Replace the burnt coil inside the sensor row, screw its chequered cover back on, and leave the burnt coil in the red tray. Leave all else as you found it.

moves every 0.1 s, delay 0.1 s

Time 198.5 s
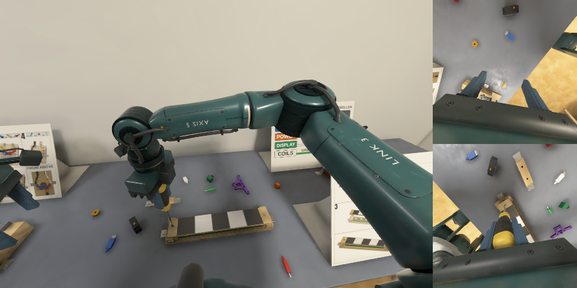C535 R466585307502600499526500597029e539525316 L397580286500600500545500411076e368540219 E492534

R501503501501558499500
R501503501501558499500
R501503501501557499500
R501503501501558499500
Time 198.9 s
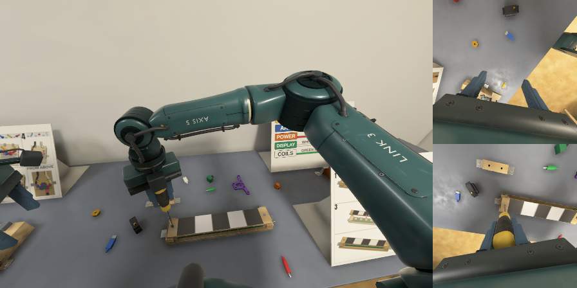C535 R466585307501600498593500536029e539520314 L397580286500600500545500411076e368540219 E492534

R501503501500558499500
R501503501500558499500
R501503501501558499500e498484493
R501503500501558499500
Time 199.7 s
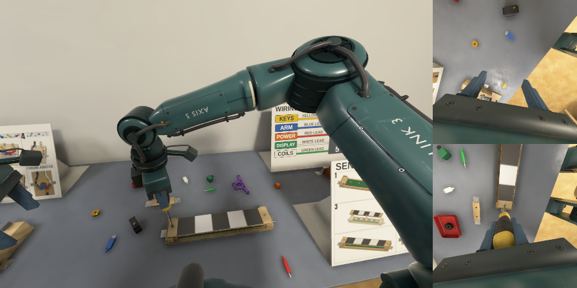C535 R465585307498600498542499409029e539510310 L397580286500600500545500411076e368540219 E492534

hold
hold
R501503501500501500500
R501502501
R501499501
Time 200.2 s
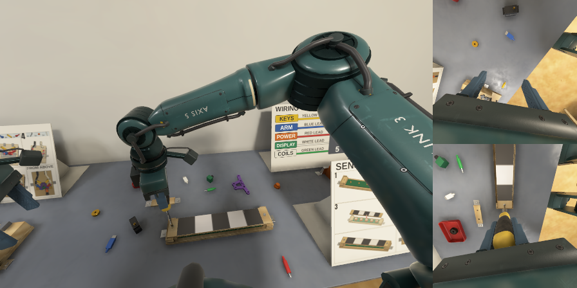C535 R466585307498600499538499407029e539509310 L397580286500600500545500411076e368540219 E492534

R501496501500497499500
R501495500500477499500
R500497500501456500500
R500500500500446500500
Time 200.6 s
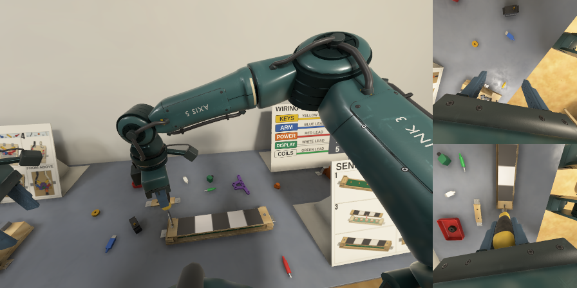C535 R466584307499600498558499418029e539511311 L397580286500600500545500411076e368540219 E492534

R500500500500444500500
R500500500500443500500
R500500500500443500500
R500500499500444500500
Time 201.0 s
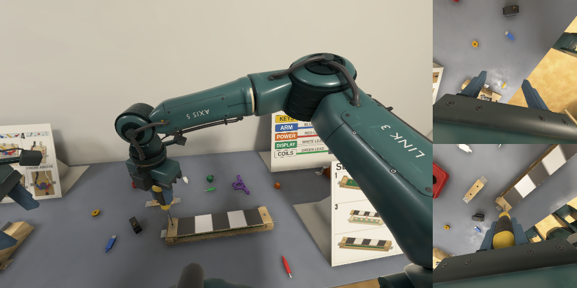C535 R466584307501600498599499487029e539517313 L397580286500600500545500411076e368540219 E492534

R500500500500444500500
R500500500500443500500
R500500500500443500500
R500500500501443500500
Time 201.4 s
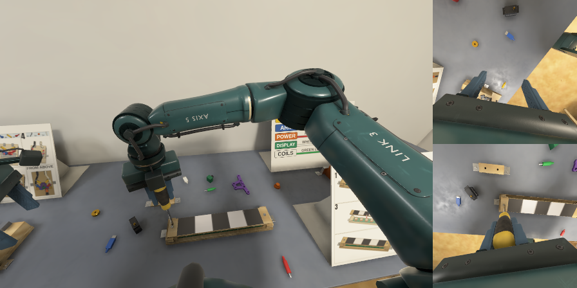C535 R466584307502600498583499556029e539521315 L397580286500600500545500411076e368540219 E492534

R500500500500443500500
R500500500500443500500
R500500500500443500500
R500500500500443500500
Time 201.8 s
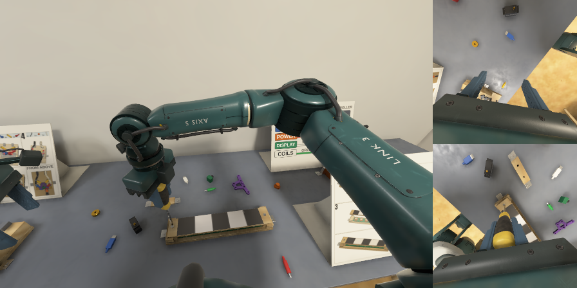C535 R466584307502600501504499600029e539526316 L397580286500600500545500411076e368540219 E492534

R500500500500444500500
R500500500500444500500
R500500500500443499500
R500500500500443499500
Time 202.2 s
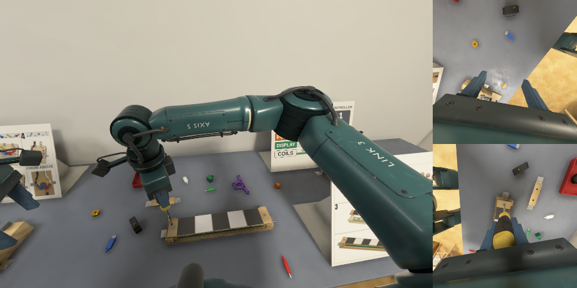C535 R466584307501600502429499570029e540529317 L397580286500600500545500411076e368540219 E492534

R499500500500443500500
R500500500500443500500
R500500500500446500500
R500500500500460500500
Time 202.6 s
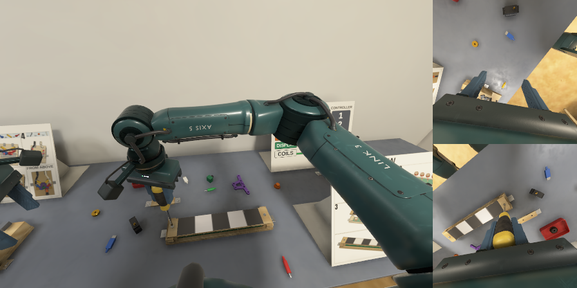C535 R466584307500600503400500505029e540531317 L397580286500600500545500411076e368540219 E492534

R500500500500475500500
R500503500500488499500
R500506500500497500500
R499505500500508500500
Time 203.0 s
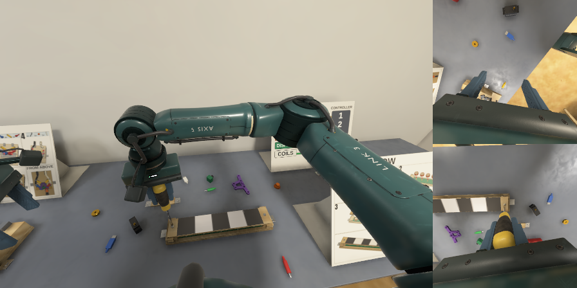C535 R466585307499600502407500463029e541533318 L397580286500600500545500411076e368540219 E492534

R500503500500520500500
R500503500500536500500e499494499
R501503500500549500500
R500503501500556500500
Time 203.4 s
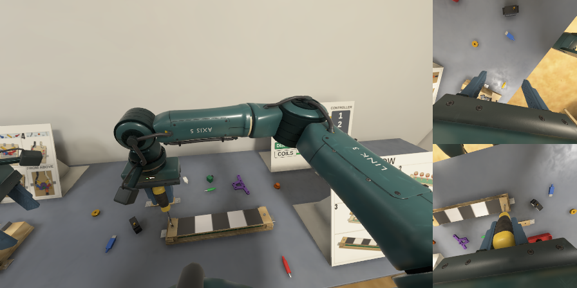C535 R466586307500600502400500499029e540531317 L397580286500600500545500411076e368540219 E492534

R500503501500558500500
R500503500500558500500
R501503500501558500500
R501503500501558500500
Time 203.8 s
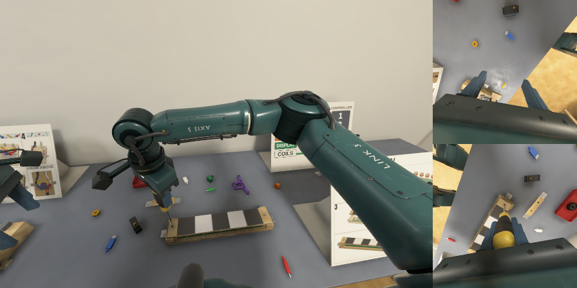C535 R466586307501600502432500573029e539529317 L397580286500600500545500411076e368540219 E492534

R501503501500558500500
R500503501500557500500e499492498
R500503501500558499500
R500503500501558499500
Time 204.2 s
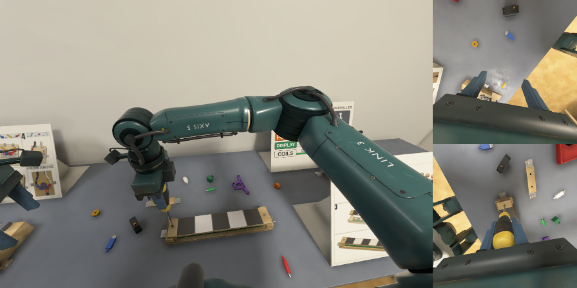C535 R466586307502600500498500600029e539527316 L397580286500600500545500411076e368540219 E492534

R501503500501558499500
R501503500501558500500
R501503501501558499500
R500503501500558499500
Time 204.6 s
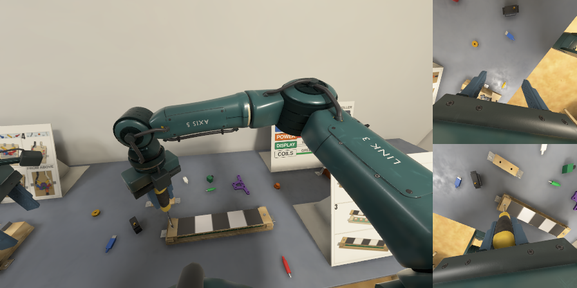C535 R466586307501600498579500561029e539523315 L397580286500600500545500411076e368540219 E492534

R500503501500558499500e500488496
R501503501501558499500
R501503500501557499500
R501503501501558499500
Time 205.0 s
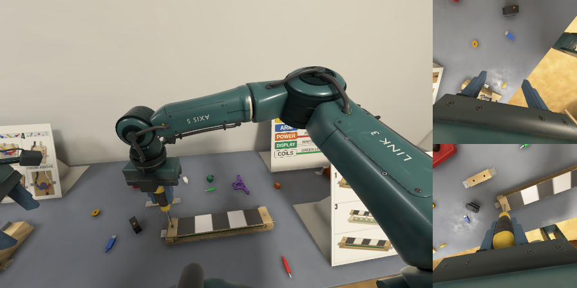C535 R466585307500600497598500482029e540518314 L397580286500600500545500411076e368540219 E492534

R501503501500558499500
R501503501500558499500
R501503501500554499500
R501503501500534499500
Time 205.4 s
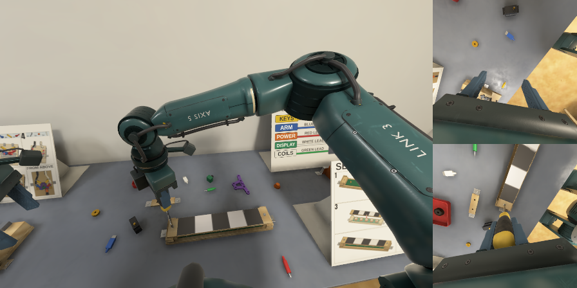C535 R466585307498600498553500415029e540513312 L397580286500600500545500411076e368540219 E492534

R501503500501514499500
hold
hold
R501499501
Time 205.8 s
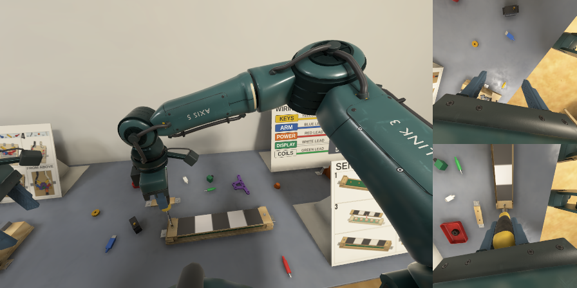C535 R466585307497600499535500406029e539512311 L397580286500600500545500411076e368540219 E492534

R501496501500496499500
R501495501500477499500
R500498500501456499500
R499500499500446500500
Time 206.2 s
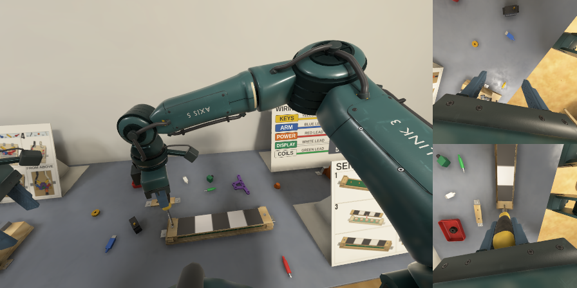C535 R466584307499600498555499417029e540513312 L397580286500600500545500411076e368540219 E492534

R500500499500444500500
R500499500500444500500
R500500500500443500500
R500500500500443500500
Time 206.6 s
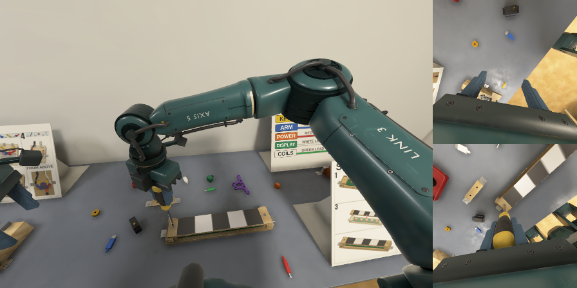C535 R466584307500600498596499473029e540518314 L397580286500600500545500411076e368540219 E492534

R500500500500443500500
R501500500500444500500
R501500500500444500500
R500500500500443500500
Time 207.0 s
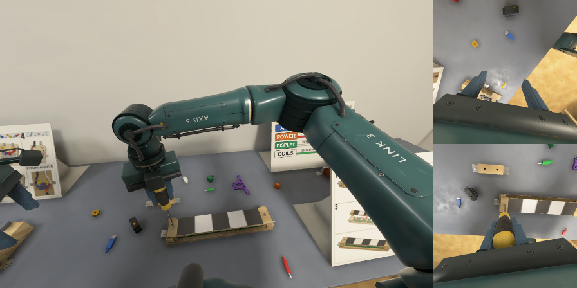C535 R466584307502600499579499562029e539523315 L397580286500600500545500411076e368540219 E492534

R500500500500443500500
R500500500500443500500
R500500500500443500500
R500500500500444500500
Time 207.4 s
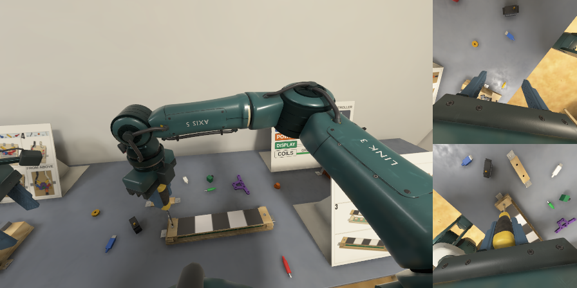C535 R466584307502600501507499600029e539527316 L397580286500600500545500411076e368540219 E492534

R500500500500444500500
R500500501500443500500
R499500500500443500500
R499500500500443500500
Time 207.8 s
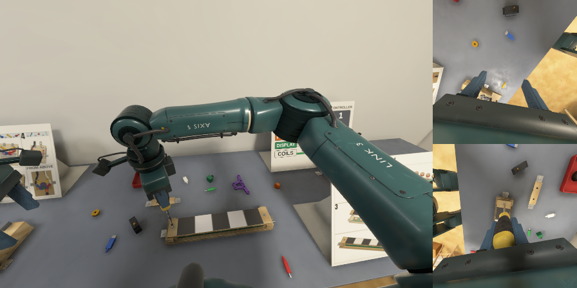C535 R466584307501600502431499572029e540530317 L397580286500600500545500411076e368540219 E492534

R500500500500444499500
R500500500500443499500
R500499500500446500500
R500499500500459500500
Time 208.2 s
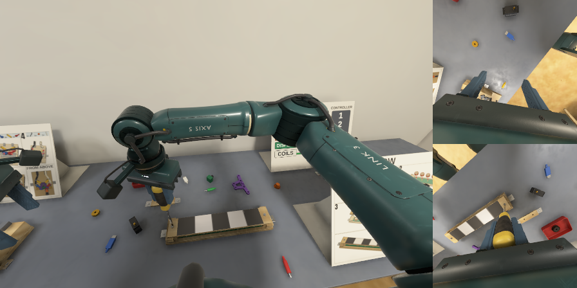C535 R466584307500600502400500508029e540532317 L397580286500600500545500411076e368540219 E492534

R500501500500475500500
R499504500500488500500
R500506500500497500500
R500505500500505500500
